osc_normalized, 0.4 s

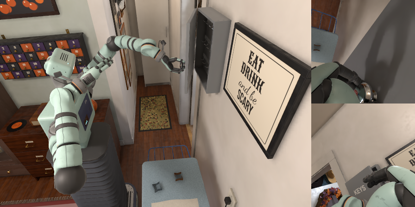R 275 -101 1648, 24 97 1, 88 -22 42, 81, tips 13 -10 103, 18 89 104, 3 90 105. L 648 29 1544, 91 -42 7, -6 3 100, 11, tips 17 -24 103, 17 -50 102, 4 -45 101. Camera 489 -835 1972, 0 80 -60, 100 -5 -7

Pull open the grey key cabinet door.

[-0.017, 0.020, 0.004, 0.000, 0.000, 0.002, -1.00, 0.000, 0.000, 0.000, 0.000, 0.000, 0.000, 0.000, 0.000, 0.000, -0.455, 0.306, 0.006, -0.019, -0.032, -0.403, 1.00, -0.003, 0.006, 0.004, 0.004, -0.015, 0.010, 0.000, 0.000, 0.000]
